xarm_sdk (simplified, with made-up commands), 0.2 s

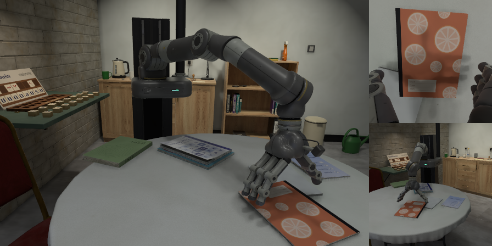R 796 302 54, 13 1 -99, 19 -98 1, 152, tips 0 -116 159, 30 113 163, 0 114 162, -30 113 163. Base. Camera 1353 -110 434, -94 20 -29, 20 98 2
arm.set_servo_cartesian([795.9, 302.3, 53.5, 179.3, -7.3, 11.0])
arm.set_gripper_position(850)
arm.move_thumb(0.0, -116.5, 158.9)
arm.move_index(30.3, 113.1, 162.8)
arm.move_middle(0.0, 113.8, 162.5)
arm.move_ring(-30.3, 113.4, 162.6)
base.move(0.0, 0.0, 0.0)

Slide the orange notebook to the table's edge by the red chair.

arm.set_servo_cartesian([798.9, 303.5, 39.7, 179.1, -7.6, 10.9])
arm.move_thumb(0.0, -116.4, 159.1)
arm.move_index(30.3, 114.2, 161.9)
arm.move_middle(0.0, 114.2, 162.2)
arm.move_ring(-30.3, 114.1, 162.1)
